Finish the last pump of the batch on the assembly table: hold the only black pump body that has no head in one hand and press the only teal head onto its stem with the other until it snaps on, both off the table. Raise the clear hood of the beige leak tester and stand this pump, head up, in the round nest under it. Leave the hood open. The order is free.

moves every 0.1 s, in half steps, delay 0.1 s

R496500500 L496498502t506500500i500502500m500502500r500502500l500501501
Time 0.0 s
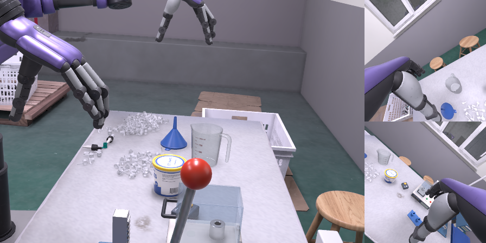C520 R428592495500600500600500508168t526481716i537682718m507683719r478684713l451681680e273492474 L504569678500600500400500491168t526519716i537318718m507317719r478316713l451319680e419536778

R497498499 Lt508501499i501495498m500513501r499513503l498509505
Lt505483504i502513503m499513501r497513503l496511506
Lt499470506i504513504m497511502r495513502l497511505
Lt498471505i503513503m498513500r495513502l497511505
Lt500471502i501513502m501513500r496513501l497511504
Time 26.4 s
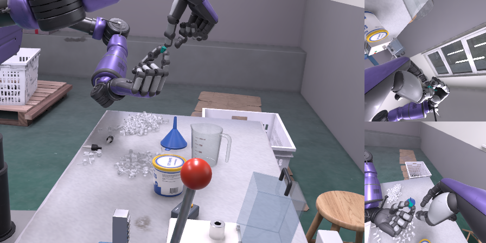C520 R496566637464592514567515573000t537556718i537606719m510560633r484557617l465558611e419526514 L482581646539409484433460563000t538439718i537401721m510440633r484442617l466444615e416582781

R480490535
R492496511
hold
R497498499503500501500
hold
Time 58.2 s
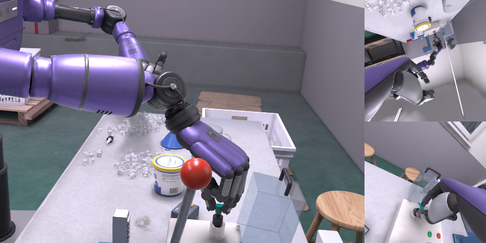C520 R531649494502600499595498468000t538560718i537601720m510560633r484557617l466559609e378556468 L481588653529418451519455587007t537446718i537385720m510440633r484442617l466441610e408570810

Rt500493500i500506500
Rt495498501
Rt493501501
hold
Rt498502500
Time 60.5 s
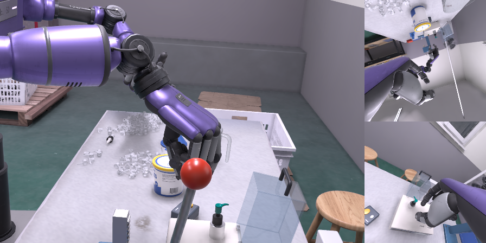C520 R512628495502600499595498468007t537552718i537610719m510560633r484557617l466559609e360552459 L481588653529418451519455587007t537446718i537385720m510440633r484442617l466441610e408570809

R497498499
hold
hold
hold
hold
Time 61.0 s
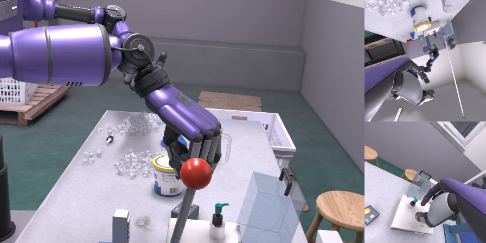C520 R511628495502600499595498468007t537552718i537610719m510560633r484557617l466559609e360552459 L481588653529418451519455587007t537446718i537385720m510440633r484442617l466441610e408569809

hold
hold
hold
hold
hold
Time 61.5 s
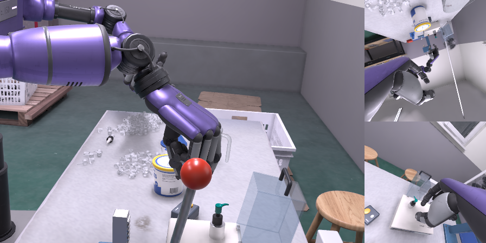C520 R511628495502600499595498468007t537552718i537610719m510560633r484557617l466559609e360552459 L481588653529418451519455587007t537446718i537385720m510440633r484442617l466441610e408569809

done
